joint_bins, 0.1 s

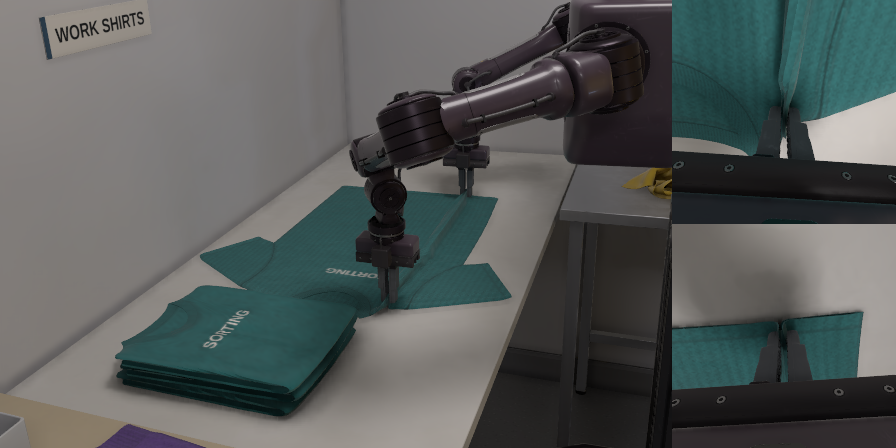R joints 74 77 -101 92 -64 -5 17, 404 -460 22, 0 0 -100, -100 5 0, 6. L joints 80 38 -106 99 -69 -12 57, 435 156 24, 0 0 -100, -100 5 0, 6. Torso joints 762. Base. Camera 57 1403 687, 33 -87 -37, -94 -34 -6

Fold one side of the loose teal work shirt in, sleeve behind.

130 129 130 129 124 128 128 15 130 129 130 130 125 130 129 0 128 128 128 128
